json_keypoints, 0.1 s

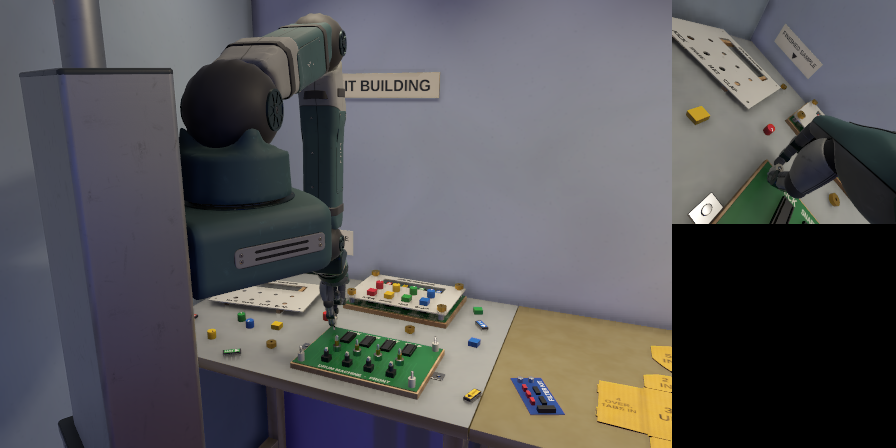R 413 299 43, 0 0 -100, 78 62 0, 2, tips 16 33 124, 17 55 126, 7 45 63. Base. Camera -223 -601 550, 56 79 -26, 81 -58 -1
{"arm": {"points": [412.8, 298.7, 163.3, 404.3, 292.0, 43.3, 421.8, 305.9, 43.4], "thumb": [15.9, 32.5, 123.7], "index": [17.0, 54.6, 125.7], "middle": [6.6, 45.0, 62.9]}, "base": [0.0, 0.0, 0.000]}

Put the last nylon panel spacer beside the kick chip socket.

{"arm": {"points": [412.9, 299.0, 155.3, 405.3, 293.0, 35.3, 421.0, 305.4, 35.3], "thumb": [17.4, 42.3, 120.7], "index": [18.5, 43.4, 121.6]}}
